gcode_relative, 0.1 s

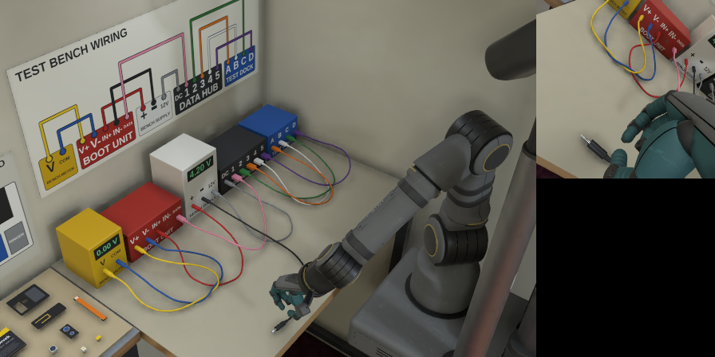R 264 278 52, -4 6 -100, 98 -17 -5, 3, tips 15 28 90, 15 51 92, 6 36 62. Base. Camera -180 941 995, 48 -64 -61, -79 -61 2

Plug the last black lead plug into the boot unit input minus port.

G91 G1 X1.9 Y1.0 Z-0.9 A-0.1 B0.1 C0.0 S3.4
M100 (base) 0.7 -8.0 0.0
